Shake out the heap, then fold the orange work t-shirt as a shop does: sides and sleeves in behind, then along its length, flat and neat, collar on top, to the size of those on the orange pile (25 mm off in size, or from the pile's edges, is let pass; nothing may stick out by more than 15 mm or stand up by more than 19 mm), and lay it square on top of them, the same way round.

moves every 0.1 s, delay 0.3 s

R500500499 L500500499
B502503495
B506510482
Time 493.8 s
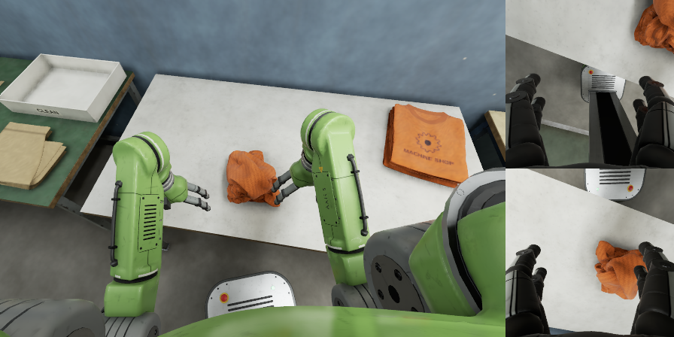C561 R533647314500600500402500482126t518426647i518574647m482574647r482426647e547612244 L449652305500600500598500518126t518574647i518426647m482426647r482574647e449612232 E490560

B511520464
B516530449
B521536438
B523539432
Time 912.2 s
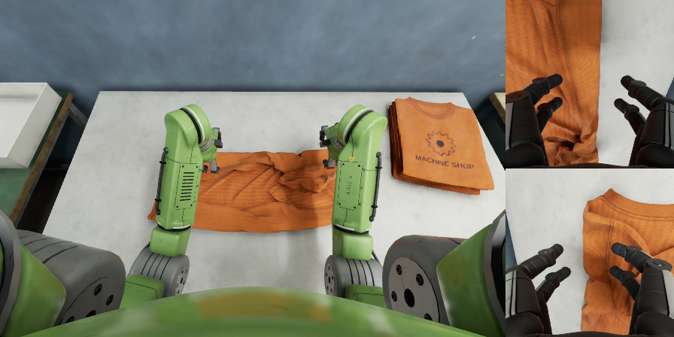C564 R559654343507593537511536407062t518458647i518536646m482536647r482464647e549628249 L467654339502595532502468595076t518548647i518456647m482453647r482544647e452631252 E500563

R501504504t500505500i500495500m500495500r500505500 L492504503500499500500t500496500i500505500m500505500r500495500
R500504503500500500500t500505500i500495500m500495500r500505500 L496504502t500495500i500505500m500505500r500495500
R500504501t500505500i500495500m500495500r500505500 L498504501500500500500t500495500i500505500m500505500r500495500
R500504500t500505500i500495500m500495500r500505500 L499504500t500495500i500505500m500505500r500495500
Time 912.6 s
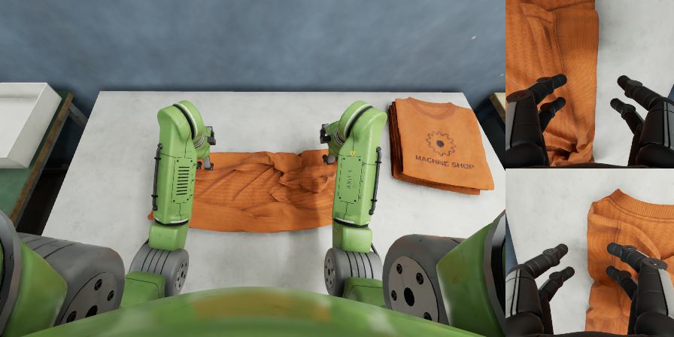C564 R560655346507593537510536407050t518465647i518530647m482531647r482470647e549628252 L462656342500595530501470595066t518544647i518462647m482457647r482538647e452631254 E500563

R500505500t500505500i500495500m500495500r500505500 L499505500t500495500i500505500m500505500r500495500
R500504500t500505500i500495500m500495500r500505500 L499505500t500495500i500505500m500505500r500495500
R500504500t500505500i500495500m500495500r500505500 L499504500t500495500i500505500m500505500r500495500
R500504500t500505500i500495500m500495500r500505500 L499504500t500495500i500505500m500505500r500495500
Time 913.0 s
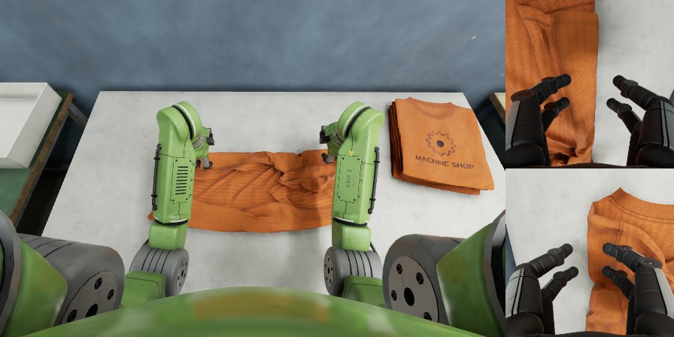C564 R560657347507593537509536407037t518471647i518524647m482525647r482476647e550629253 L461658342500595530500470595054t518537647i518468647m482463647r482533647e451631254 E500563

R500504500t500505500i500495500m500495500r500505500 L499504500t500495500i500505500m500506500r500495500
R500504500t500505500i500495500m500495500r500505500 L499504500t500495500i500505500m500506500r500495500
R500504500t500505500i500495500m500495500r500505500 L499504500t500495500i500505500m500506500r500495500
R500503500t500505500i500495500m500495500r500505500 L499504500t500495500i500505500m500506500r500495500
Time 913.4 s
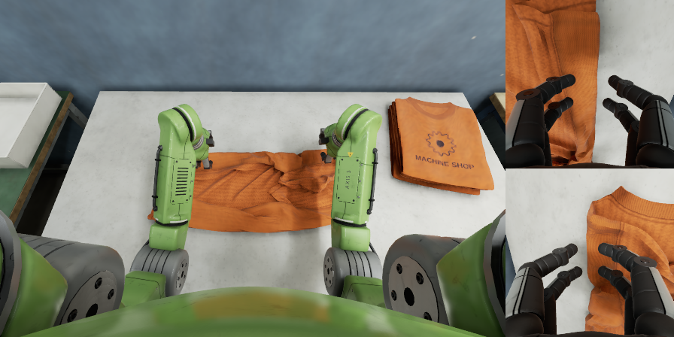C564 R560659347507593537510536407025t518477647i518518647m482519647r482482647e550629253 L461660343500595530500470595041t518531647i518474647m482469647r482527647e451632254 E500563

Rt500505500i500495500m500495500r500505500 Lt500495500i500505500m500506500r500495500
Rt500505500m500496500r500504500 Lt500495500i500505500m500506500r500495500
R499500499t500505500 Lt500495500i500505500m500506500r500494500
Rt500503499i500496498m500496498r500504498 Lt500495500i500505500m500506500r500494500
